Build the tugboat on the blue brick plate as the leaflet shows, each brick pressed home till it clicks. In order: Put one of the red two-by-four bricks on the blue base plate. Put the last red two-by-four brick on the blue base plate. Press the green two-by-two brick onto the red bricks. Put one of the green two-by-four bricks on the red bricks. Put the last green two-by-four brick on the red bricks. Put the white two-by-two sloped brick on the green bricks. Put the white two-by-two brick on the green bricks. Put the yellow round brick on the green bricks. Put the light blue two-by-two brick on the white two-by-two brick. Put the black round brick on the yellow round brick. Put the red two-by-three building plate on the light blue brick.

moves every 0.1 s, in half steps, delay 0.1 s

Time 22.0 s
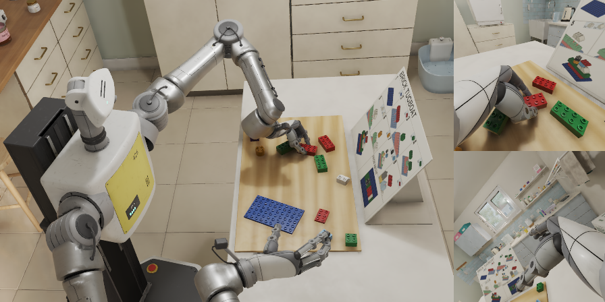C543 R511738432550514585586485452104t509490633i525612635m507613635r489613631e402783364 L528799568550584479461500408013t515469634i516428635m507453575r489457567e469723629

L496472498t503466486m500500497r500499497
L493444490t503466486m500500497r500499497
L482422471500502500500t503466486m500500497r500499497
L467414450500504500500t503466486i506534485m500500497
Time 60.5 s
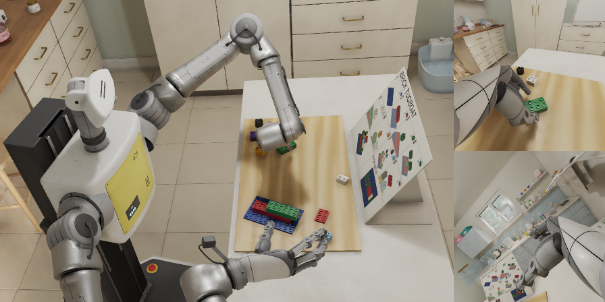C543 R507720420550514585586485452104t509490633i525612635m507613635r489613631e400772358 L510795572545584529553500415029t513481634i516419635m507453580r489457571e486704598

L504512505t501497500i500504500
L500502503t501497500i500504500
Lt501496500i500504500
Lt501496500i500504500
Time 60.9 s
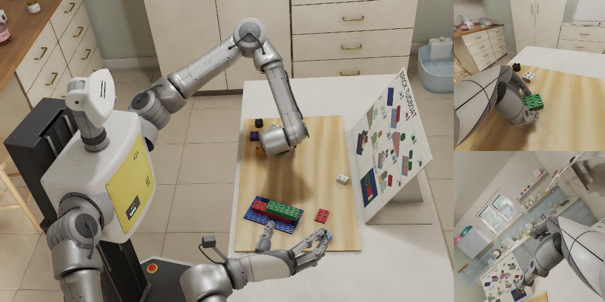C543 R507720420550514585586485452104t509490633i525612635m507613635r489613631e400771358 L513799573546584529553501415023t514477634i517424635m507453580r489457571e488706598

Lt501496500i500504500
Lt501497500i500504500
Lt501497500i500505500
Lt500494499i500507498
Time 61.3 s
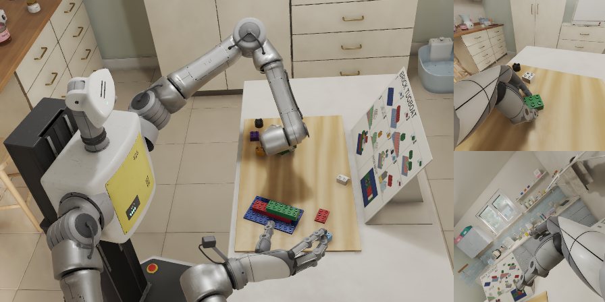C543 R507720420550514585586485452104t509490633i525612635m507613635r489613631e400772358 L513799574546584529553500415017t515473634i517428636m507453580r489457571e488706598

Lt502480495i503519494m500500497r500499497
L497496500t503468488i505530487r500500497
L495480494500502500500t504465486i506532485m500500496r500500497
L491462484500506500500t504465487i504534485m500500497r500500497
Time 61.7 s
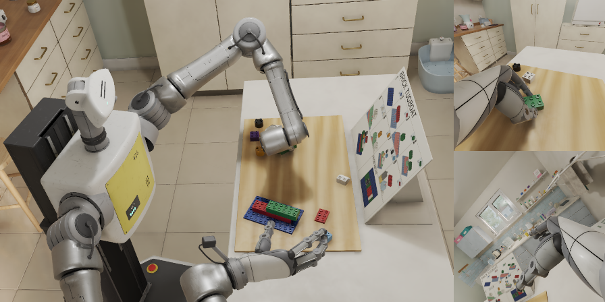C543 R507720420550514585586485452104t509490633i525612635m507613635r489613631e400772358 L512798573546584529553501415013t515471634i519430635m507453577r489457569e487706598

L481456460500518500500t504466487m500500497r500500497e499472478
L471462435500530500500t504465486m500500497r500500497e507468458
L464470420500538500500t504465486i506533485m500500497r500499497e514472441
L463476414500540500500t504465486m500500497r500499497
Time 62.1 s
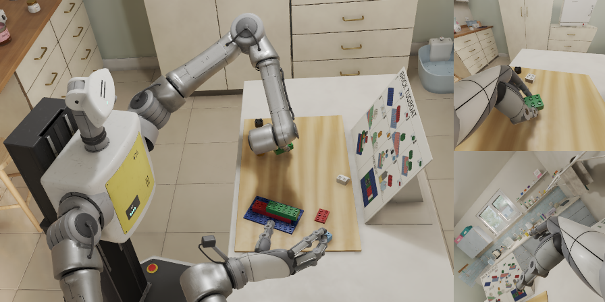C543 R507720420550514585586485452104t509490633i525612635m507613635r489613631e400772358 L508790563550584521539500408013t515471634i517430635m507453573r489456565e487700594

L464482415500538500500t504465486m500500497r500499497
L462486416500538500500t503465486m500500497r500499498
L462488416500538500500t503465486m500499498r500499498
L464490415498540501500t503465486r500499499
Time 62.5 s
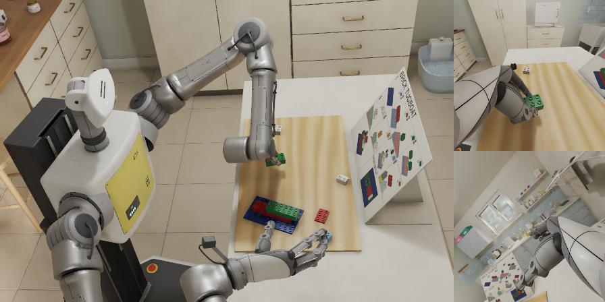C543 R507720420550514585586485452104t509490633i525612635m507613635r489613631e400771358 L501787544554584507511501401013t515471634i516430635m507453569r489455561e491696579

L465492414498540501500t503465486m500499499r500499499e505484418
L464494415500538500500t503465486m500499499
L464494415500538500500t503465486
L464498415498540501500t503465486
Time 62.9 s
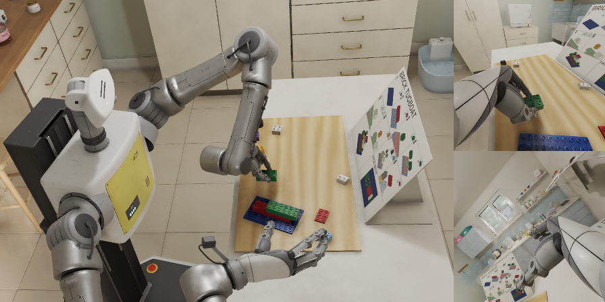C543 R507720420550514585586485452104t509490633i525612635m507613635r489613631e400772358 L493785525554584492483501401014t515471634i516430635m507451568r489454560e492694561

L465502417498540501500t503465486
L468508425498536501500t503465486
L478520449498524501500t503465486
L490530480497512500500t503465486
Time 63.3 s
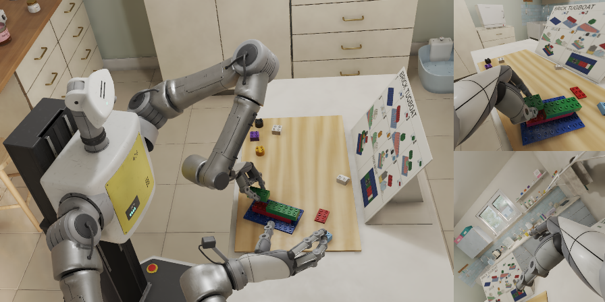C543 R507720420550514585586485452104t509490633i525612635m507613635r489613631e400771358 L486787507549584478458501409014t515471634i516430635m507451568r489454560e491694544

L497522500t503465486
L498508504t503465486
L497498502500500500500t503465486
Lt502465486
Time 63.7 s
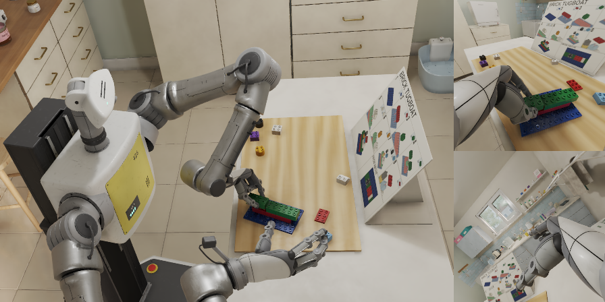C543 R507720420550514585586485452104t509490633i525612635m507613635r489613631e400771358 L486790506549584475455500411014t515471634i516430635m507451568r489454560e492697540

Lt502465486
L501504502t502465486
L504506502500498500500t502465486e498502494
L503506500t502465486e498502494
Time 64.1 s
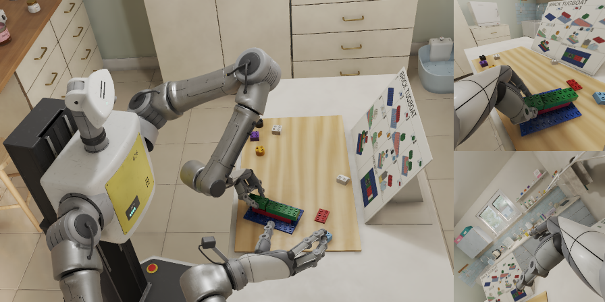C543 R507720420550514585586485452104t509490633i525612635m507613635r489613631e400771358 L486791506549584476455500411014t515471634i516430635m507451568r489454560e492697540

L498504501t502465486
Lt502465486
L495500504t502465486
Lt502465486i506534485
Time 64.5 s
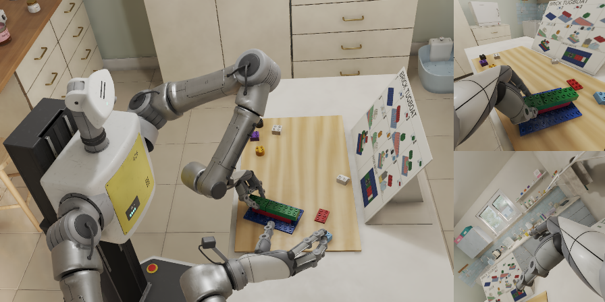C543 R507720420550514585586485452104t509490633i525612635m507613635r489613631e400772358 L486792505549584476456501410014t515471634i516430635m507451568r489454560e492698539

L497500500t502465486
L502500499t502466486
L504500499t502466487
L505500504t502466487
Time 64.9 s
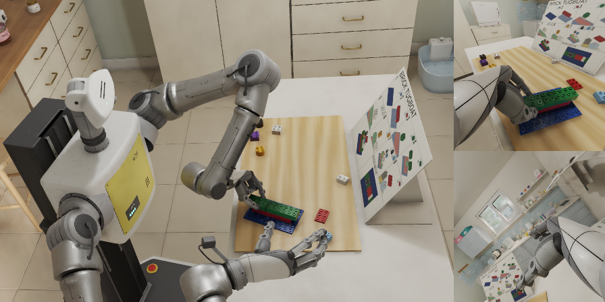C543 R507720420550514585586485452104t509490633i525612635m507613635r489613631e400772358 L486792505549584476456501410014t515471634i518430635m507451568r489454560e492698538

L502500506t502466487
L499500508t502466487
L497500507t502466487
L495504504t502466487
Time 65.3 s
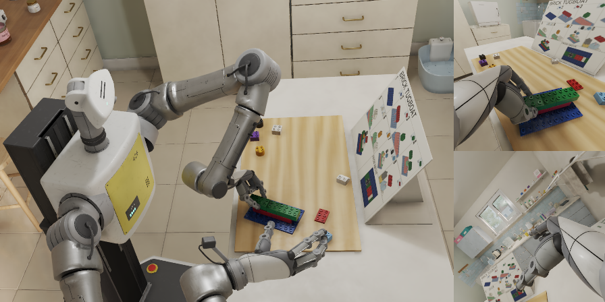C543 R507720420550514585586485452104t509490633i525612635m507613635r489613631e400772358 L487792506549584476456500410014t515471634i518430635m507451568r489454560e492698539

L496510501t502466487
L497518500t502466487
L497524500t503466487
Lt503466487
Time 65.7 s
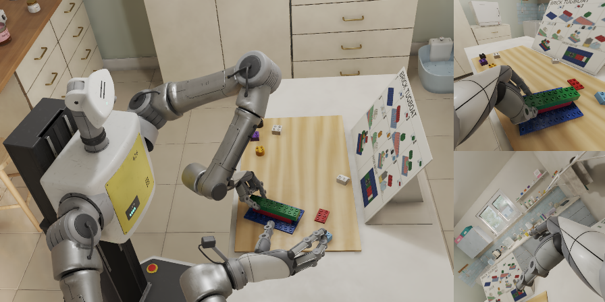C543 R507720420550514585586485452104t509490633i525612635m507613635r489613631e400771358 L487793506550583476456501410014t515470633i519429635m507451568r489454560e493699538

L497518502t504467487
L498518501501502502500t504467487
Lt504467487
Lt504467487
Ri499500500m500493500r500498500 Lt504467487
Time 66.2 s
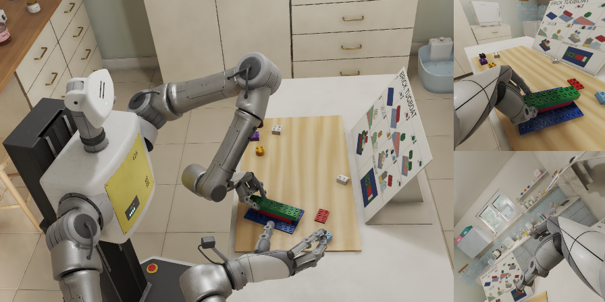C543 R507720420550514585586485452104t509490633i525612635m507613635r489613631e400772358 L487793506550583476456501410013t515469633i519429635m507451568r489454560e493700538

Ri496500500m499472494r499479500 Lt504467487
Ri493500500m499447474r499445485 Lt504467487
Ri493500499m500447452r500439458 Lt504467487
Rm501470459r501460444 Lt504467487
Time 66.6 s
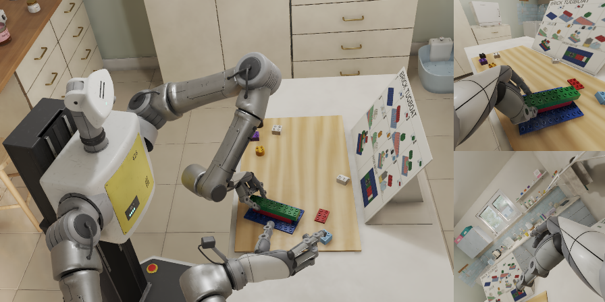C543 R507720420550514585586485452082t509490633i519611635m506566617r487568623e400772358 L487793506550583477456501410013t515469633i519429635m507451568r489454560e493700538

Ri498502499m501491479r502487460 Lt504467487
Rm501498492 Lt504467487
Rm500499494r501500495 Lt504467487
R500498507t501504501i499500500 L498516501t502475492i502527490
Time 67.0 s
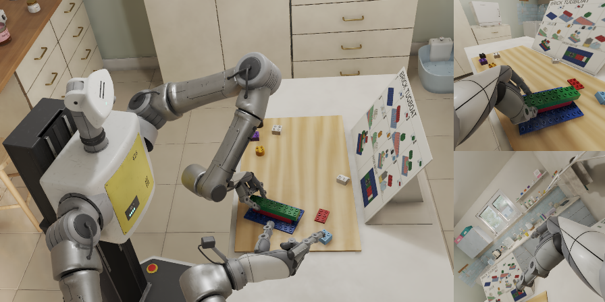C543 R507720420550514585586485452072t509490633i516609635m507547583r490543573e400772358 L487793506550583477456501410013t515469633i519429635m507451568r489454560e493700538

R511500529495502504500t501507501i500496500 L498508501t501491498i500510498
R521502556490502507500t501509500i500493500 L498502501t500501500i500500501
R530506582487504512500t501510500i500491500e562472514 L498500501i501500500
R534516599483504514500t501510500i500491500 Lt500501500
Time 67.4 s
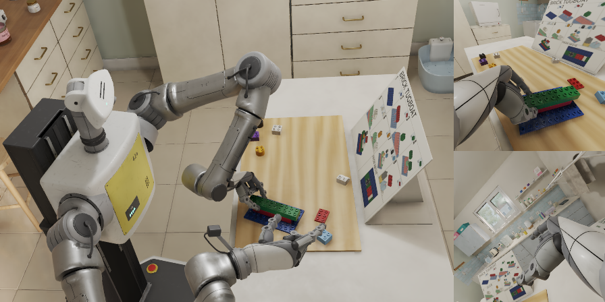C543 R510721427550519584586486452060t510499634i516602636m506547580r490543571e404769359 L487793506549584477456501410016t515471633i519427636m507451568r489454560e493699538

R536524605483506514500t501510500i500490500 L498496501i500500499
R535532603482506516500t501510500i500490500 L497490502t500502500i500498500
R534540602482506516500t501505500i500496500 L498470504t499507500i499494500m500501504r500501503
R534546599482506516500t500509500i501492500m500500499r500500499 L501454509t498511500i498490499m500502507r500501506
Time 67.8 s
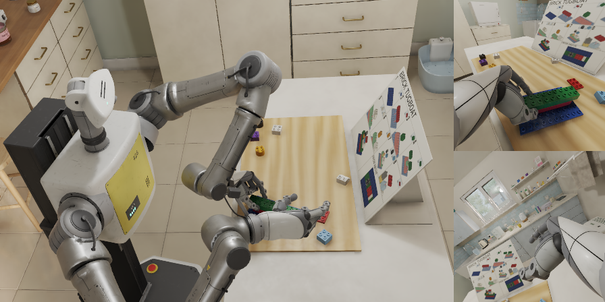C543 R518728448550534579586490450041t512511634i516590636m506547580r490543571e421763365 L486792506549584477456501410019t515473633i519425636m507451568r489454560e492699538

R533552597482506516500t500499500i500499500m501500500r499500500 L513450535i498491499m500502508r500501506
R532554595482504516500t500501500i500497500m500500501e578492567 L525458566500498500500i498495500m500500507r500501506
R533558597482504516500t500502500i500495500m500500501e575498574 L533468590m500500505r500501505
R535562593482506516500t501516498i502482497m500500497r500501498 L537478599500498500500r500501504
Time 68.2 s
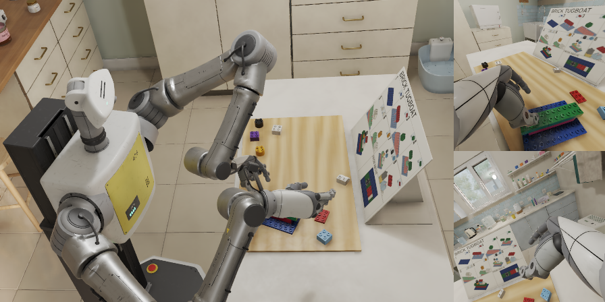C543 R526740467548549573585493448036t513514634i516586636m507547580r489543571e438760377 L490783515549584477456501410033t513483633i517415635m507453578r489456568e490691551

R533564590482506516500t500499500i500501500m500500499r501500500 L538486601500496500500m500500502e474486639
R530564587482506516500t499499500i499505500m500500501 L538488601e464494639
R529566585482506516500t499494501i499509501r500500501 L538490601e455502640
R529566585482504516500 L539492602502496499500e446510640
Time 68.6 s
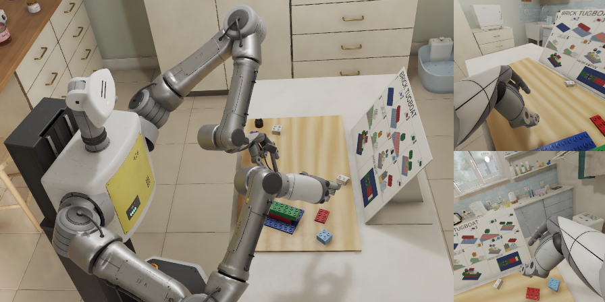C543 R533754486544563564584496446031t513518634i516583635m507547580r490543571e452759394 L499780536549584477457500410033t513483633i516415636m507453580r489456571e485687581

R531568584482504516500t500499500 L539496602e436518637
R531568581482506513500 L539498602500496500500e425526632
R528568581482506513500 L538498601499496498500e418532623
R528570581483506514500 L538498601500496497500
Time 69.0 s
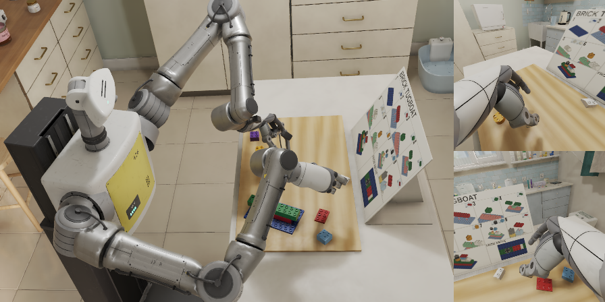C543 R540770503539575554583498444033t513517634i516585635m507547580r489544571e462757412 L508779558549584478459500409033t513483633i516415636m507453580r489456571e471690611

R528568581483504514500e529470602 L540498600
R528566576485504513500e524446599 L541498601502496499500e410564594
R523550560488504511500e517448586 L541500601
R515534541491504509500e509464567 L539500602502496499500
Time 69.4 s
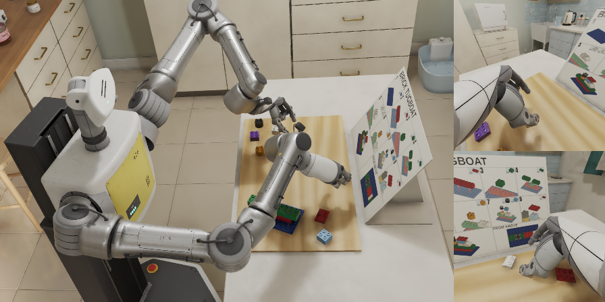C543 R546785520532585543581499441033t513517634i516585635m507547580r489544571e468751433 L516780579550584479461500408033t513483633i516415636m507453580r489456571e451701634

R507516520495502504500e504480539 L537500596
R501504504 L535500590
L531500574499498498500
L521500554
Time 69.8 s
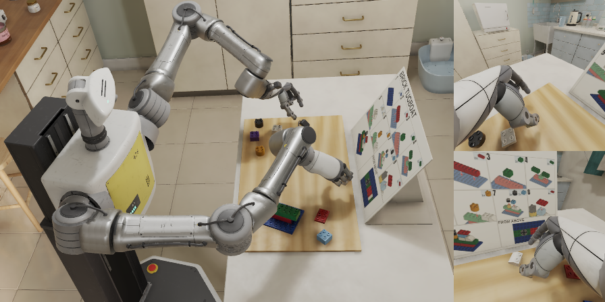C543 R548788524530587540580500440033t513517634i516585635m507547580r489544571e469746442 L525781599550584480462500408033t513483633i516415636m507453580r489456571e435711645

L511498529502498499500
L503496510502498499500
hold
hold
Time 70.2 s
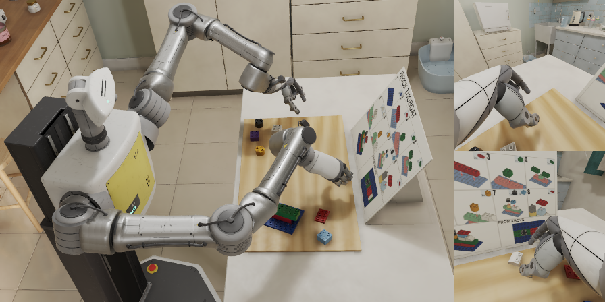C543 R548788524530587540580500440033t513517634i516585635m507547580r489544571e469746442 L527781605550584480463500407033t513483633i516415636m507453580r489456571e431713647

hold
hold
R498496497 L498498497
R496496495
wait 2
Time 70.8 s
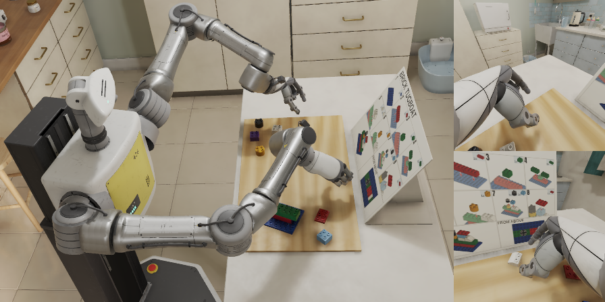C543 R548788523530587540580500440033t513517634i516585635m507547580r489544571e469746442 L527781604550584480463500407033t513483633i516415636m507453580r489456571e431713646

hold
R509518513t500502500i500498500e501492526
R519538526t501505500i500495500e501496546
R519546530i500495500
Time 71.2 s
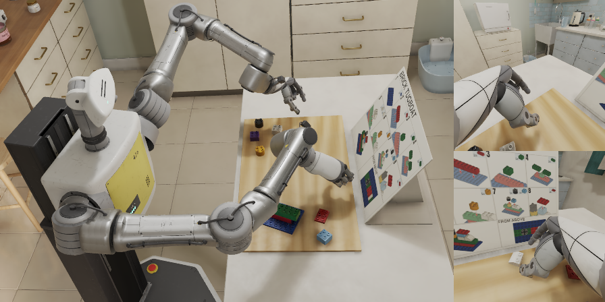C543 R549791525530587540580500440032t513518634i516584636m507547580r489544571e469745443 L527781604550584480463500407033t513483633i516415636m507453580r489456571e431713646

R516540526t501504500i500495500
R508526514t501504500i500495500
R502510506i500495500
R499502498t501504500i500495500
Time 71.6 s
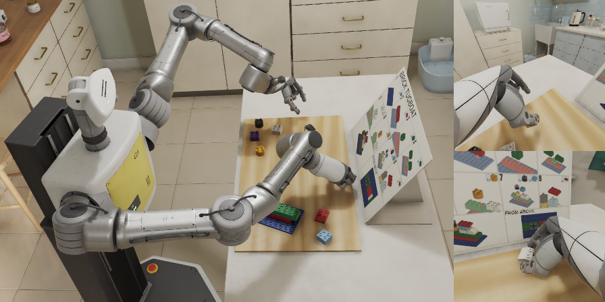C543 R553799530530587540580500440023t514523634i517577636m507547580r489544571e469748451 L527781604550584480463500407033t513483633i516415636m507453580r489456571e431714646

Rt501504500i500495500
Rt501504500i500495500
Rt501504500i500494500
Rt500506499i500493498m500500499
Rt502519494i503480493m500500497r500500498
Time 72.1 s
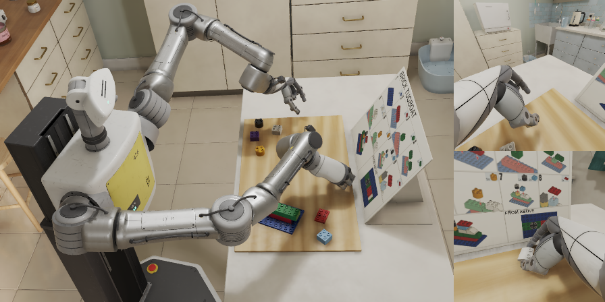C543 R553799530530587540580500440016t515527634i516572636m507547580r489544571e469748452 L527781604550584480463500407033t513483633i516415636m507453580r489456571e431714646

Rt503532488i505469487m500500496r500500497
Rt504536486i506467485r500500497
R496494498t504535486i503466484m500500497r500500497
R493478497500502500500t504534487m500500497r500500497
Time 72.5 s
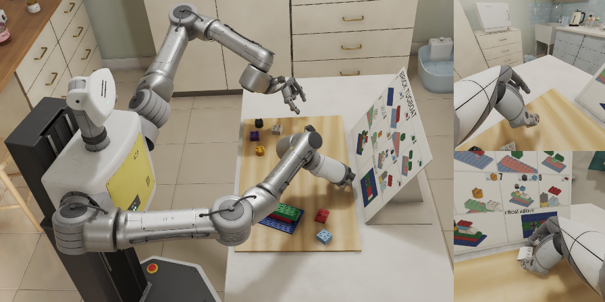C543 R553799530530587540580500440013t515529634i521570636m507547577r489544568e469748452 L527781604550584480463500407033t513483633i516415636m507453580r489456571e431714646

R490462493500506500500t504535486m500500497r500500497
R478456486500518500500t504535486m500500497r500501497
R465462478500530500500t504535486m500500497r500501497
R458468476500534500500t504535486m500500497r500501497e501460509
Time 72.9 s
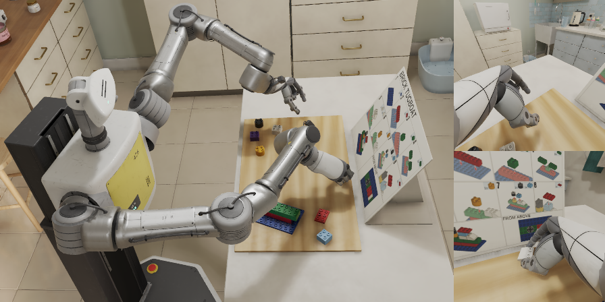C543 R551793528532587538576500435013t515529634i518570635m507547573r489544564e469744451 L527781604550584480463500407033t513483633i516415636m507453580r489456571e431714646

R457474472501536502500t504535486m500500497e501462509
R456478470500538503500t504535486m500501497r500501498
R453482469500538503500t504535486
R453486472498538501500t504535486m500501499r500501499e500482520
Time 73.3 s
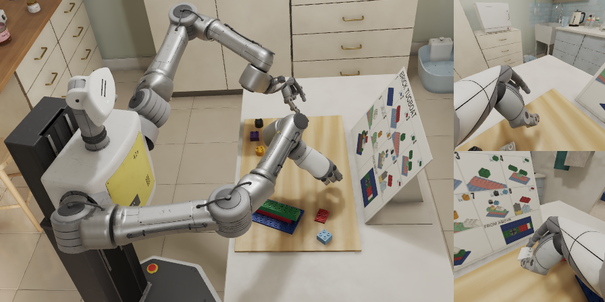C543 R543788522541586530557501418014t515529634i518570635m507548569r489545561e469737451 L527781604550584480463500407033t513483633i516415636m507453580r489456571e432713646

R455486471498538501500t504535486e497470520 Le504504499
R455488471498538501500t504535486e495464521
R453490469500536503500t504535486e497468520
R453488469500536503500t504535486e497470520
